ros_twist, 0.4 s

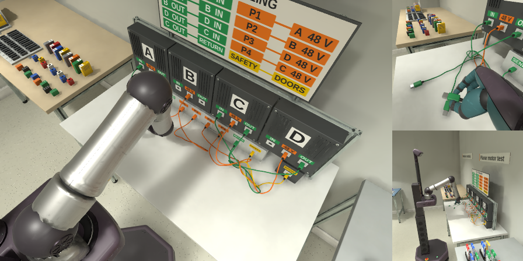R 476 249 899, -40 40 -82, 70 72 1, 5, tips 15 32 124, 16 59 126, 6 45 62, -10 43 55, -22 42 51. Base. Camera 153 -298 1760, 47 32 -83, 60 -80 3

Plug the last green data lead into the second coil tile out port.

twist: {linear: {x: 0.048, y: -0.049, z: 0.025}, angular: {x: -0.01, y: 0.00, z: -0.69}}
gripper: {position: 0.000}
thumb: {thumb_x: 0.000, thumb_y: 0.000, thumb_z: 0.000}
index: {index_x: 0.000, index_y: 0.000, index_z: 0.000}
middle: {middle_x: 0.000, middle_y: 0.000, middle_z: 0.000}
ring: {ring_x: 0.000, ring_y: 0.000, ring_z: 0.000}
little: {little_x: 0.000, little_y: 0.000, little_z: 0.000}
cmd_vel: {linear: {x: 0.000, y: 0.000}, angular: {z: 0.000}}
